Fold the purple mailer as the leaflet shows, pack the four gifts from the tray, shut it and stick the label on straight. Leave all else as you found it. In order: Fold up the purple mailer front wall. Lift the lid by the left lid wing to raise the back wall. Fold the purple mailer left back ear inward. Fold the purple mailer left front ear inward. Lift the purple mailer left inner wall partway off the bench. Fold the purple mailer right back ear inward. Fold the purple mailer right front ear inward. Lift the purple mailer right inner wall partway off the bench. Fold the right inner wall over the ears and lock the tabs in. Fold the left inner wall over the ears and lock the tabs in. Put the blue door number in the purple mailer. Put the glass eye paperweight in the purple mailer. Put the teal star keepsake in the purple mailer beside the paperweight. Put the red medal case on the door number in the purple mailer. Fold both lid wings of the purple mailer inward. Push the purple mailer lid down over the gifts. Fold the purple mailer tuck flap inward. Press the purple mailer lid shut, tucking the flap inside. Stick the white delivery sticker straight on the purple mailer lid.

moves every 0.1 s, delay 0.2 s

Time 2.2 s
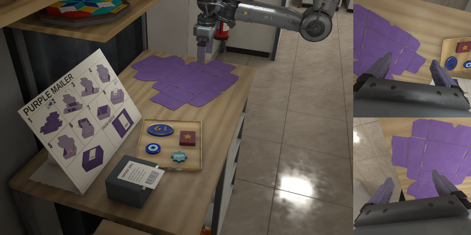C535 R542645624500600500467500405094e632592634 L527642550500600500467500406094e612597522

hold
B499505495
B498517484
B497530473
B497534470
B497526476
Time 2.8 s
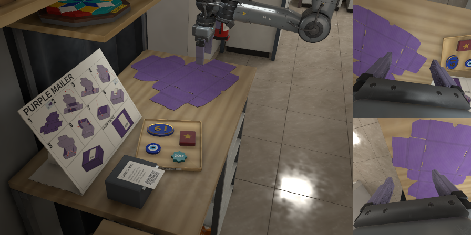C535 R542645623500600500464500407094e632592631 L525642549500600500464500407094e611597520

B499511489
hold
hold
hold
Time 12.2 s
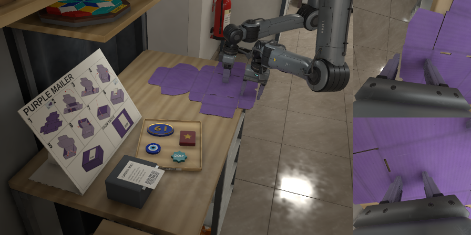C535 R557691597496600501474500403050e646625621 L578691561489599503404488526060e611618474

L493499502500500502500
R501512500 L492496504502500506500
L493492505504500511500
R502512500500500501500 L495490505505499512500
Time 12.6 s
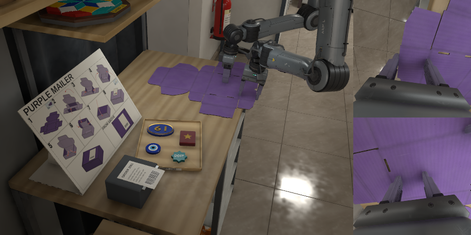C535 R557690597496600501474500404050e646625621 L576691561486599503405486527062e607618474

L496492501504499511500
L498493502504499510500
L498493500503499509500
L498491500503499509500
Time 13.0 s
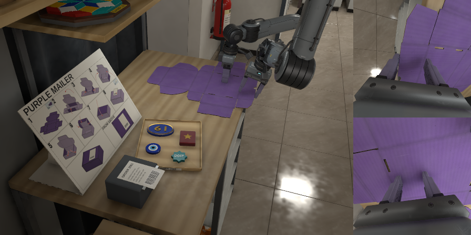C535 R557691597495600501473500404050e646625621 L576688562470595508408469525061e577610472

L498490500503499509500
L497489499503500509500
L492487499
L487484502499499499500
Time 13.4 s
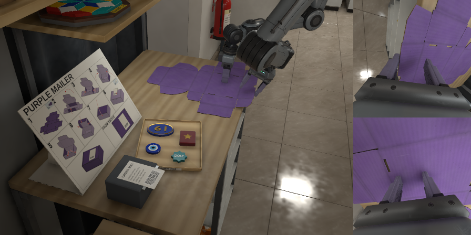C535 R557691597495600501473500404050e646625621 L576684562459591512413458524061e559603483

L486485504499499495500
L484489505499499495500
L482493505499500496500
L483494504499500496500
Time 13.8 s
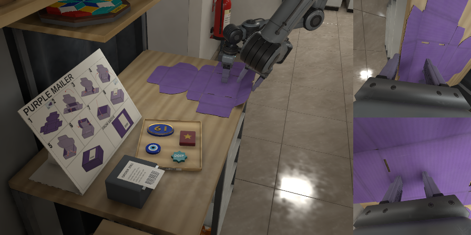C535 R556691597495600501473500404050e646625621 L572678563462592511412460524061e560603479

L479496504499499497500
L471499506
L466505507
L467512506
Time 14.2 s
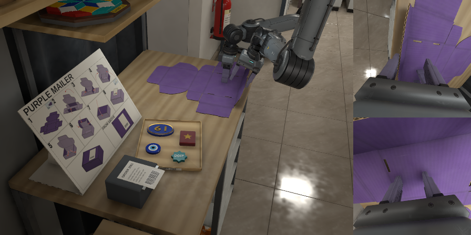C535 R556691597495600501473500404050e646625621 L562676566468594509409467525061e588614472

L476513504
L488507501
hold
hold
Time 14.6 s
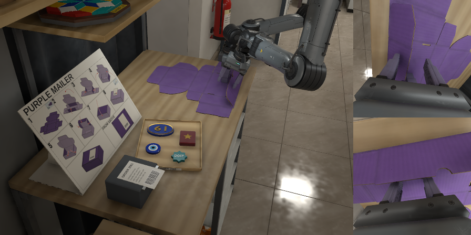C535 R556691597495600501473500404050e646625621 L553680568468594509409467525061e595618477

L503485498499502497500
L504470497498503494533
L491471498497500492500
L472479499497497491500
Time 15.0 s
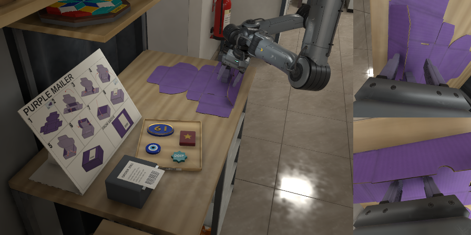C535 R556691597495600501473500404050e646625621 L554674568473596508408472527061e603620479

L462491500497495490500
L456499500497494491500
R503511500502500505500 L453502501498494492500
R502511500503500510500 L454503502498494492500
